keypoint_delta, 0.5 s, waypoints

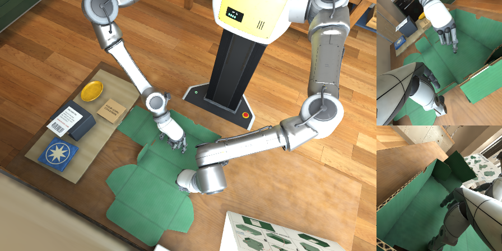R 21 973 416, -9 98 -16, 81 -2 -58, 63, tips 10 -4 133, 15 103 136, 7 48 74, -11 44 66. L 102 933 227, 27 95 -16, 83 -31 -47, 10, tips 17 -32 122, 18 -70 124, 7 -47 80, -11 -43 71. Base. Camera 989, 8 88 46, 100 -9 0

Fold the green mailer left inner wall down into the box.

R496514500515500494490500511t500507501i501496501m500500500r500500500 L499501499492503505509497495t502491500i501509500m500500500r500500500 B500500500
